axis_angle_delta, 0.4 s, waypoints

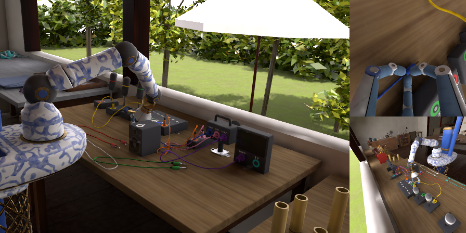R 597 157 767, 0 54 -84, 87 42 27, 10, tips 0 -13 133, 12 7 133, -11 6 133. Base. Camera -415 -1159 1376, 67 68 -31, 72 -69 5

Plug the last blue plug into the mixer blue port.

position: 0.0 0.0 0.1; rotation: -0.05 -0.11 -0.99 0.8; gripper: 0.0; thumb: 0.0 0.3 -0.3; index: -0.5 -0.3 -0.3; middle: 0.5 -0.3 -0.4
base: 0.0 0.0 0.0
